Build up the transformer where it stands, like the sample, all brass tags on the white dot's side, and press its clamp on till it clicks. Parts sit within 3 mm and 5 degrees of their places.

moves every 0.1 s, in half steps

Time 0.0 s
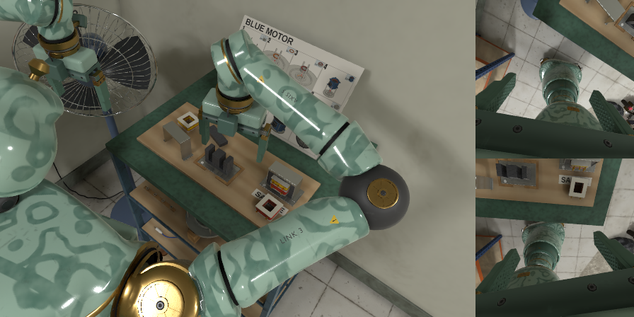C550 R502639366500600500594500465110e551602316 L420634394500600500594500465110e348588394

hold
B500500496
B500500486
R501500498 B500500473
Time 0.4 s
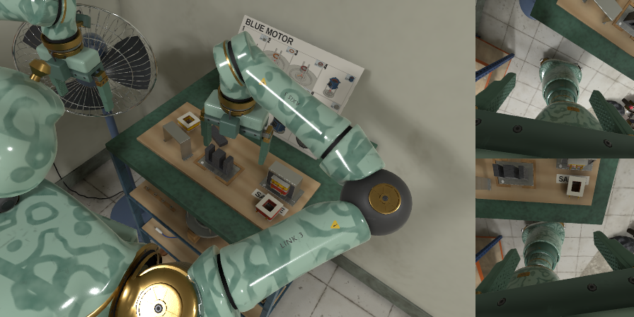C550 R504639364500600500593500463110e552602314 L423635394500600500593500462110e350588395

B500500460
L501498498 B500500448
B500500438
B500500432
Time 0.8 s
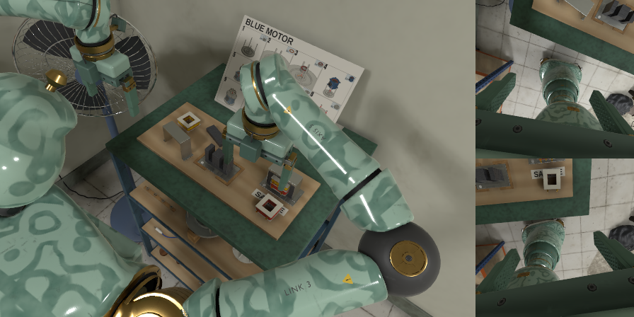C550 R515639349500600500586500448110e553602294 L439634392500600500585500448110e366588405

B500500427
B500500425
B500500425
R498498499 B500500428
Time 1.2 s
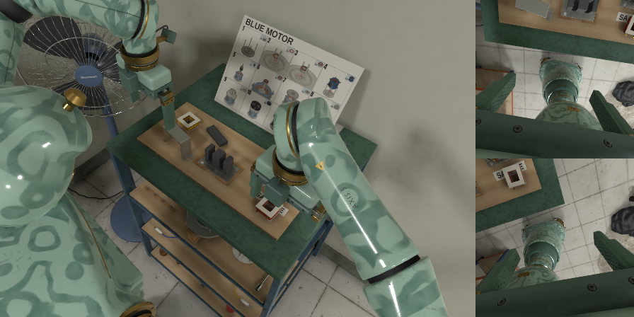C550 R525639327500600500572500431110e551602265 L461634385500600500572500430110e392588414

B500500434
B500500444
L498500499 B500500453
B500500465
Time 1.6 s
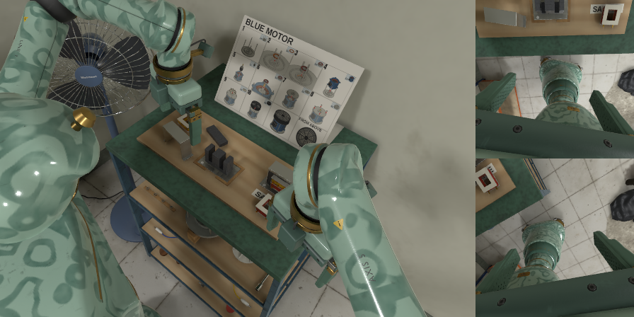C550 R530639309500600500560500420110e544602242 L476635377500600500560500420110e414588417

B500500478
hold
hold
L500502500500500500460 B500500500
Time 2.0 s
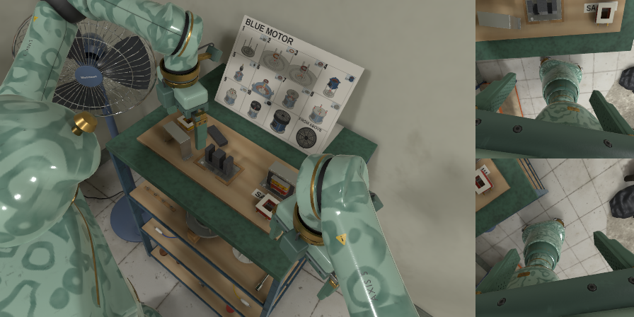C550 R530639307500600500558500418110e542602237 L478635376500600500557500418110e419588417

L504520499500504500460
L514542496500510500465
L533558496500524500500
L554566495500538500500
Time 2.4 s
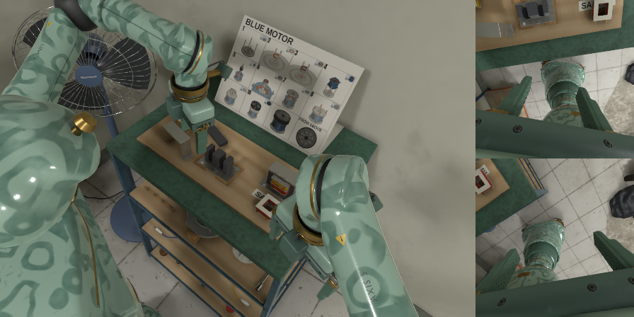C550 R530639306500600500558500418110e542602237 L483644375499600500546500411066e424593418

L575570492500550500500
L586570489501558498500
L590570491501562498500
L590568491501564498500
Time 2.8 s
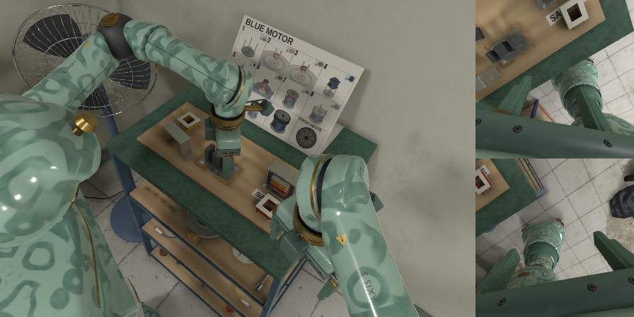C550 R530639306500600500558500418110e542602237 L501659373499600500505500400066e441607416

L590568491501562498500
L591570489501562498500e568586462
L590570491501564498500
L588568490501562498500
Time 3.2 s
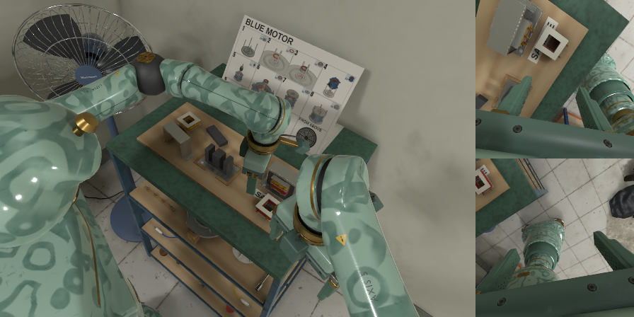C550 R530639307500600500558500418110e542602237 L521674370499600500460499408066e456624407

L581568492501556498500
L566564493501546498500
L544554496501530498500
L524542498501516498500
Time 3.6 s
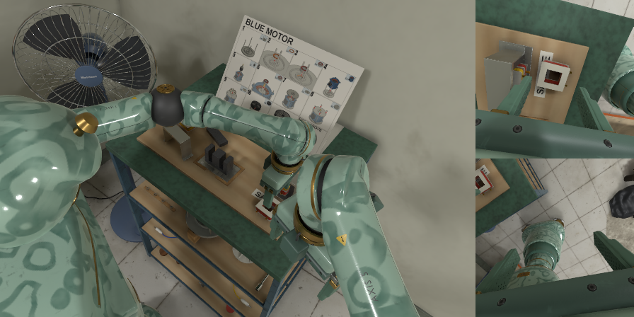C550 R530639306500600500558500418110e542602237 L533687369499600500436499423066e465636395

L508522501
L502506501501502496500
hold
hold
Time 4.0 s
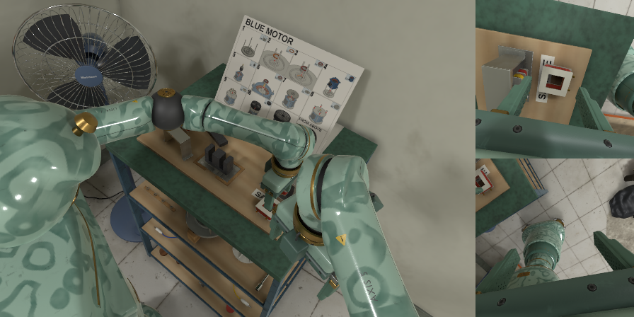C550 R530639306500600500558500418110e542602237 L534689369500600500434500425066e466638394

hold
hold
hold
L499496497
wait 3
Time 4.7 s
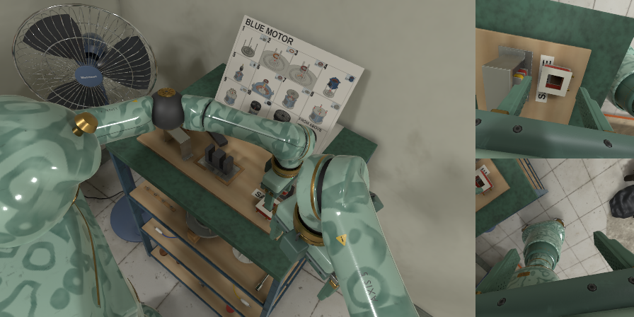C550 R530639306500600500558500418110e542602237 L534689369500600500434500425066e466638394

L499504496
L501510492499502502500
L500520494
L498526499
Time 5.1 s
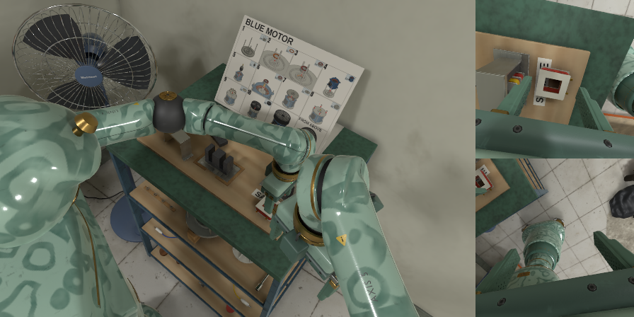C550 R530639306500600500558500418110e542602237 L534692368499600500434500425066e466639393

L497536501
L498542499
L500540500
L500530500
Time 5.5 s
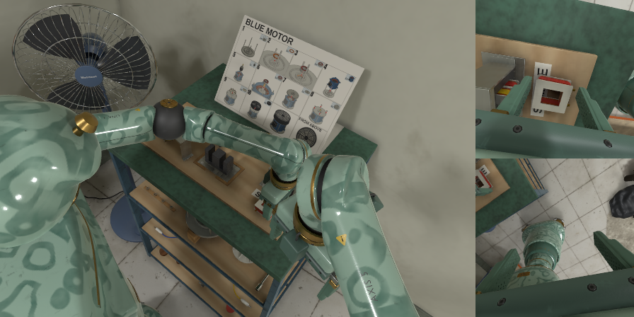C550 R530639306500600500558500418110e542602237 L534700368499600500434499425066e466644392

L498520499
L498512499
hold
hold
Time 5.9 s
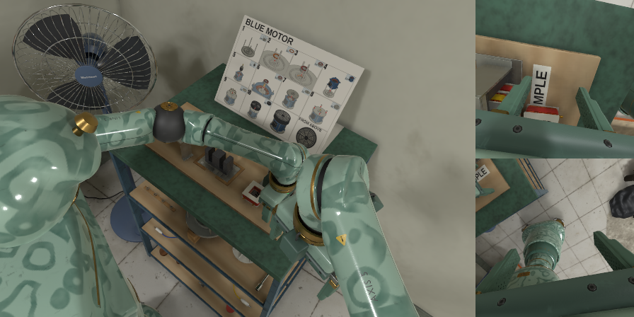C550 R530639306500600500558500418110e542602237 L534703368499600500434500425066e465646392

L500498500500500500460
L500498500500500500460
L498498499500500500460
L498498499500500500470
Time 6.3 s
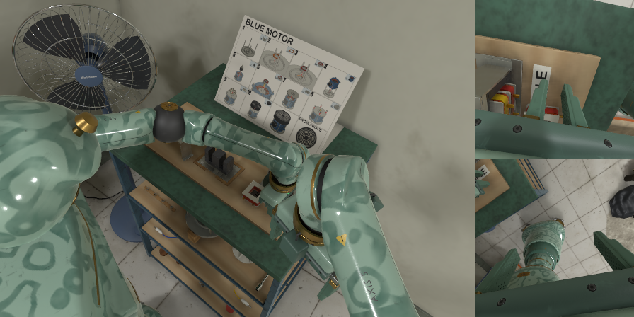C550 R530639306500600500558500418110e542602237 L534702368499600500434499425007e465646392

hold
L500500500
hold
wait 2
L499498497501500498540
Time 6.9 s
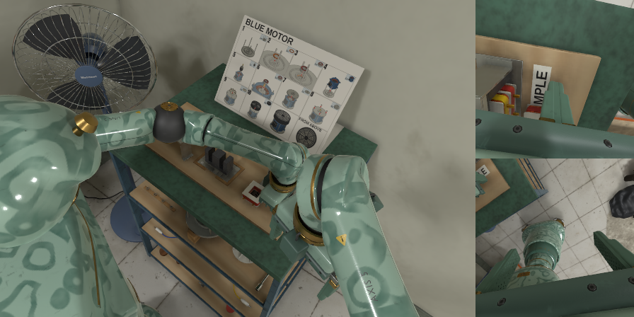C550 R530639306500600500558500418110e542602237 L534703368499600500434500425000e465646392

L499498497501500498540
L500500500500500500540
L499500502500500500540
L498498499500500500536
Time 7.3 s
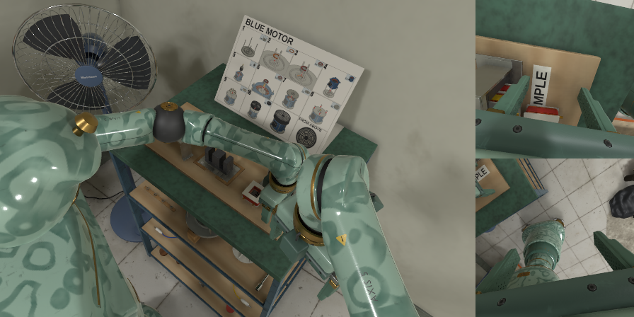C550 R530639306500600500558500418110e542602237 L534703368500600500434500425079e465646392

L498498499
hold
hold
L500492500
L500478500
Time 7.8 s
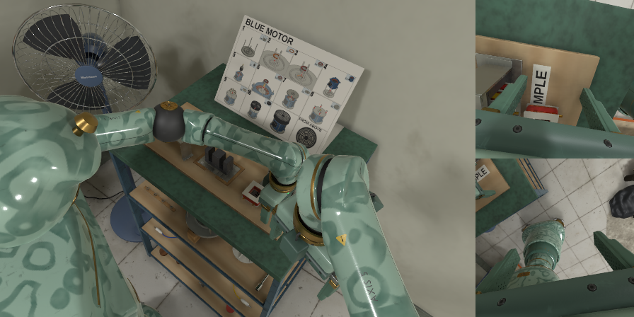C550 R530639306500600500558500418110e542602237 L534701368500600500434500425079e465646392

L500468500
L500464500
L500470500
L498484499
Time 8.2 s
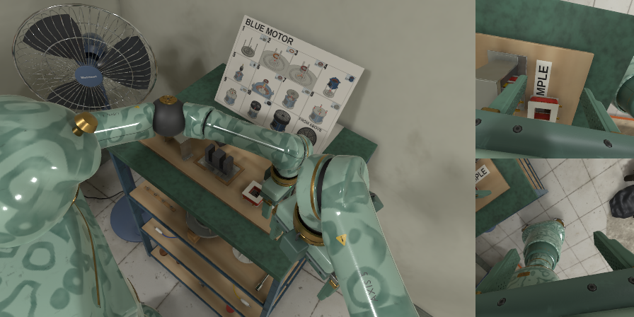C550 R530639306500600500558500418110e542602237 L534695368500600500434500425079e466642393

hold
hold
hold
L498476499500498500487
L497452503
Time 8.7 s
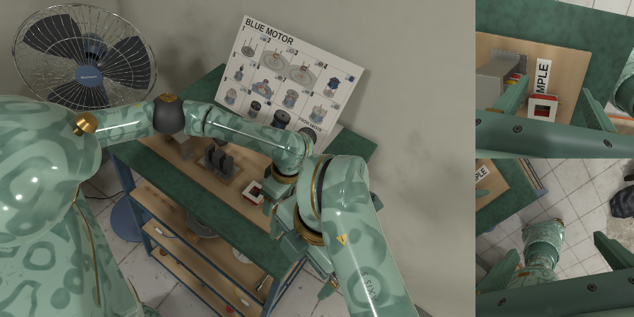C550 R530639307500600500558500418110e542602237 L534692368500600500434500425066e466641393

L486444516500498500500
L476450528500494500500
L466468539498490499500
L462490544500490500500
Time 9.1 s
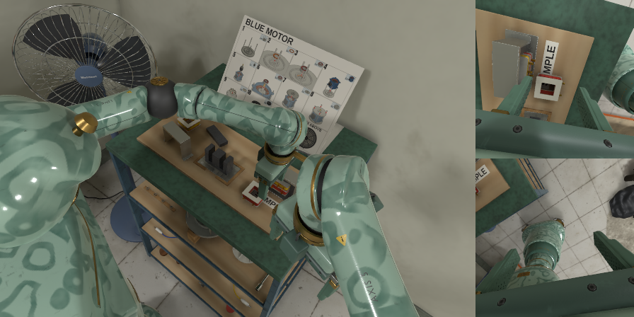C550 R530639306500600500558500418110e542602237 L528683375501600500438500421066e462635400

L471508535499494502500
L482516521499496502500
L493514508
hold
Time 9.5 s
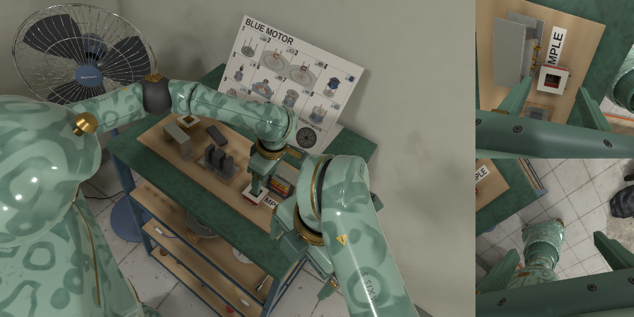C550 R530639306500600500558500418110e542602237 L525686379500600500440500420066e457636405

hold
L498498499
hold
L498504499
L498512499
L500524500
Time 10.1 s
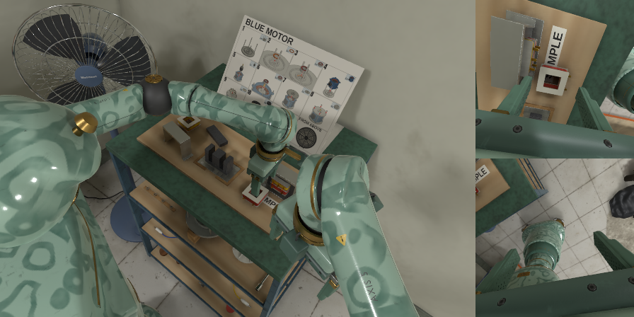C550 R530639306500600500558500418110e542602237 L525688379500600500440499420066e457637405

L499532502
L498544499
L498550499
L498562499
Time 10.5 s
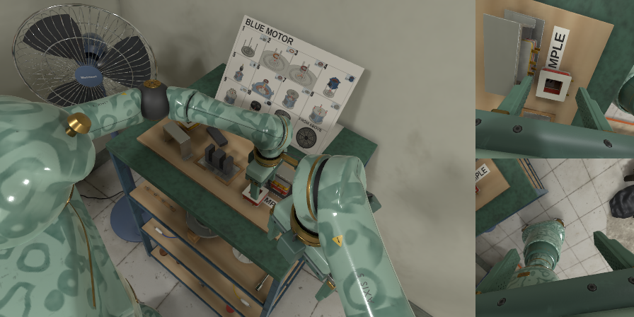C550 R529638306501600500558500418110e542602237 L525692379503600502440504420066e457641405

L498574499
L509506505499500502500
hold
hold
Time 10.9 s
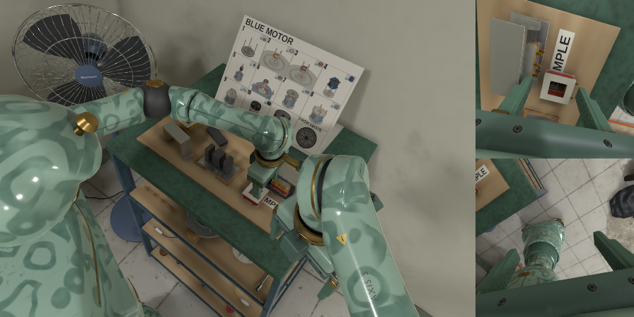C550 R530639307500600500558500418110e542602237 L527692380505600505441507420066e457640405

hold
hold
L497504497
L496502499
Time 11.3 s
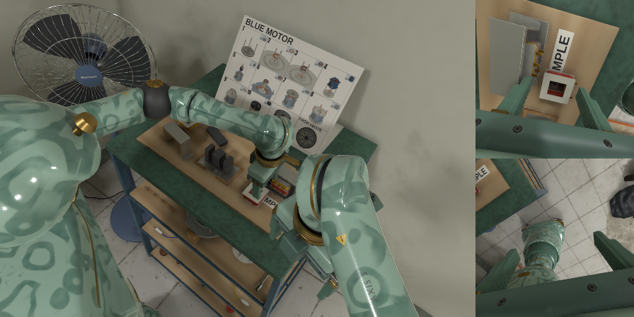C550 R530639306500600500558500418110e542602237 L526692380504600504441506420066e457640405

L496500499
L498500499
L500500500500500500500
hold
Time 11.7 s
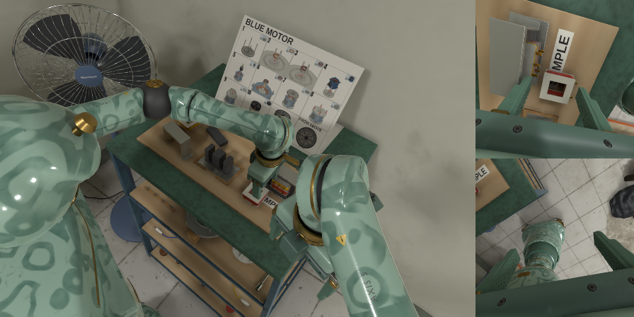C550 R530639306500600500558500418110e542602237 L526692380504600504440506420066e457640405

hold
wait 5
L500500500500500500513
hold
hold
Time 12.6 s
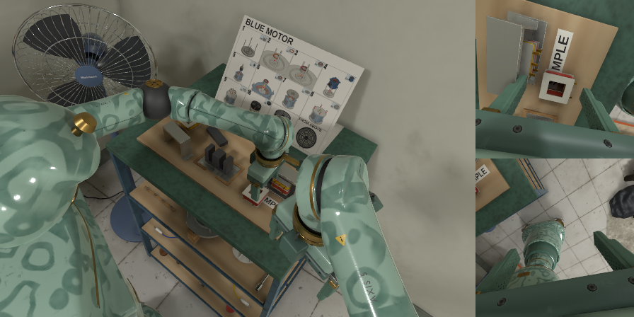C550 R530639306500600500558500418110e542602237 L526692379504600504440505420078e457640405

hold
L499496502
L497484501498500499500
L497470501
L497462501500500500500
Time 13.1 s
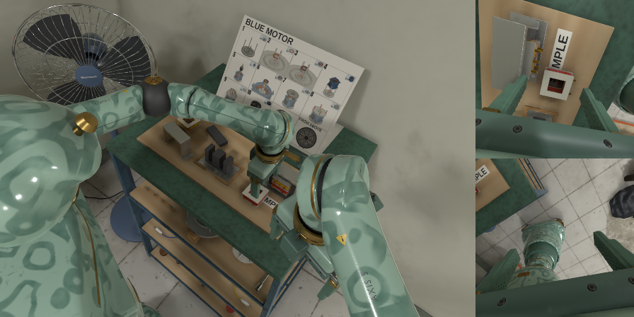C550 R530639307500600500558500418110e542602237 L526688380504600503440504420079e457639405

L500464500
L501480498
hold
hold
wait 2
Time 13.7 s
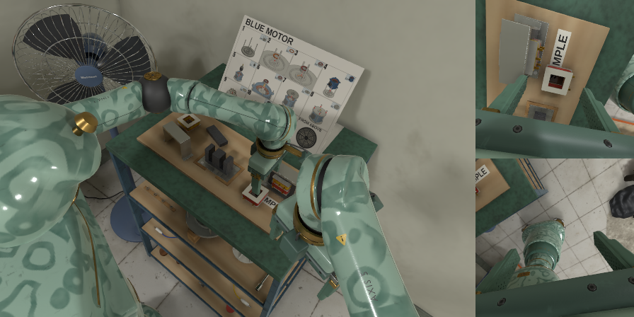C550 R530639307500600500558500418110e542602237 L526684380504600503440504420079e457636405

L493506496496500505487
L489512494491500508500
L493516496494500506500
L496518499
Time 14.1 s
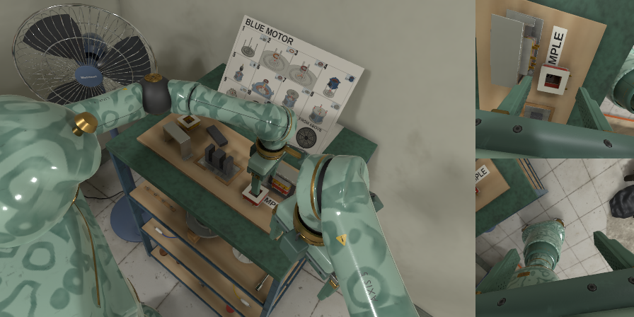C550 R530639307500600500558500418110e542602237 L525687379500600499440499420066e457637405

L498532499
L498546499
L498550499
L498546499
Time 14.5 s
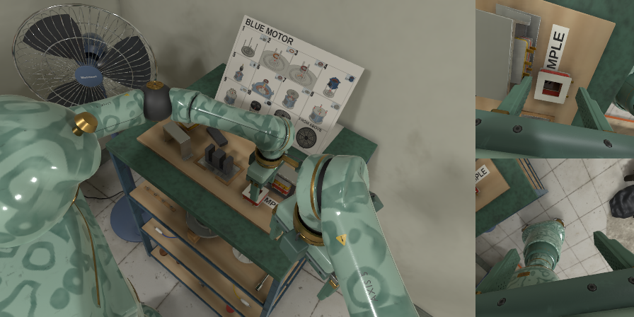C550 R530639307500600500558500418110e542602237 L525696379499600499440499420066e457642404

L499538497
L499528497
L498504499
hold
